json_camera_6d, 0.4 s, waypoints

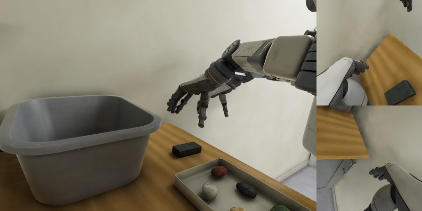R 245 33 820, -6 97 25, -97 -11 20, 96, tips 15 -12 123, 21 106 124, 4 106 125, -13 107 122, -28 104 102. L 92 33 567, -31 94 15, 53 30 -79, 96, tips 15 13 123, 21 -106 124, 3 -106 125, -13 -107 122, -28 -102 104. Camera 290, 6 -97 -25
{"right": {"position": [0.245, 0.033, 0.820], "rotation": [-0.216, 0.233, -0.948, -0.975, -0.109, 0.195], "gripper": 0.096, "thumb": [0.015, -0.012, 0.123], "index": [0.021, 0.106, 0.124], "middle": [0.004, 0.106, 0.125], "ring": [-0.013, 0.107, 0.122], "little": [-0.028, 0.104, 0.102]}, "left": {"position": [0.092, 0.033, 0.567], "rotation": [0.789, 0.170, 0.590, 0.528, 0.302, -0.794], "gripper": 0.096, "thumb": [0.015, 0.013, 0.123], "index": [0.021, -0.106, 0.124], "middle": [0.003, -0.106, 0.125], "ring": [-0.013, -0.107, 0.122], "little": [-0.028, -0.102, 0.104]}}

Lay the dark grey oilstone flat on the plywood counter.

{"done": true}
